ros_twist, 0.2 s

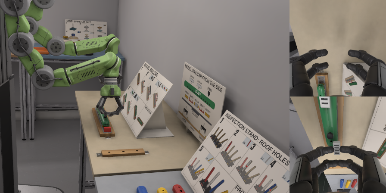R 488 -152 84, 8 -26 -96, 96 26 1, 11, tips 18 -15 130, 18 12 130, -18 6 127, -18 -6 127. L 438 289 98, 1 0 -100, 96 27 1, 45, tips 18 31 131, 18 -31 130, -18 -31 131, -18 30 130. Base. Camera 589 -1543 681, 3 94 -33, 100 0 9

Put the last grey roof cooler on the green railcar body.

right_twist: {linear: {x: -0.082, y: 0.213, z: 0.036}, angular: {x: 0.01, y: 0.02, z: 0.00}}
right_gripper: {position: 0.000}
right_thumb: {thumb_x: 0.000, thumb_y: -0.006, thumb_z: 0.003}
right_index: {index_x: 0.000, index_y: 0.007, index_z: 0.003}
right_middle: {middle_x: 0.000, middle_y: 0.005, middle_z: 0.000}
right_ring: {ring_x: 0.000, ring_y: 0.000, ring_z: 0.000}
left_twist: {linear: {x: 0.000, y: 0.002, z: -0.001}, angular: {x: 0.00, y: 0.00, z: 0.00}}
left_gripper: {position: 0.046}
left_thumb: {thumb_x: 0.000, thumb_y: 0.000, thumb_z: 0.000}
left_index: {index_x: 0.000, index_y: 0.000, index_z: 0.000}
left_middle: {middle_x: 0.000, middle_y: 0.000, middle_z: 0.000}
left_ring: {ring_x: 0.000, ring_y: 0.000, ring_z: 0.000}
cmd_vel: {linear: {x: 0.000, y: 0.000}, angular: {z: 0.00}}
